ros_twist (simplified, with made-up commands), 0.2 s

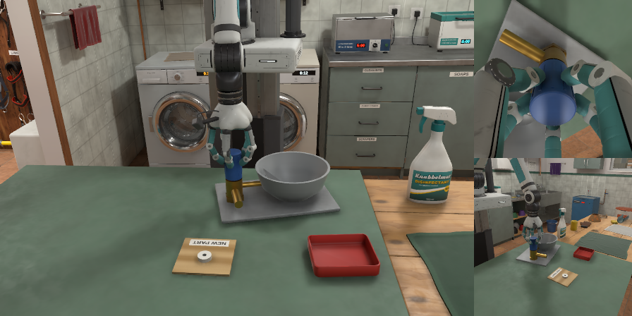R 517 96 131, 0 0 -100, -100 3 0, 38, tips 0 -27 146, 26 -8 147, 16 22 146, -16 22 146, -25 -8 146. Base. Camera 1451 334 568, -89 -21 -41, -22 98 -4

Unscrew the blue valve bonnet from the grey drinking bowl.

twist: {linear: {x: -0.002, y: 0.000, z: -0.007}, angular: {x: 0.00, y: 0.00, z: -0.03}}
gripper: {position: 0.023}
thumb: {thumb_x: 0.000, thumb_y: -0.025, thumb_z: 0.014}
index: {index_x: 0.039, index_y: -0.009, index_z: 0.023}
middle: {middle_x: 0.022, middle_y: 0.021, middle_z: 0.016}
ring: {ring_x: -0.020, ring_y: 0.025, ring_z: 0.016}
little: {little_x: -0.030, little_y: -0.011, little_z: 0.017}
cmd_vel: {linear: {x: 0.000, y: 0.000}, angular: {z: 0.00}}
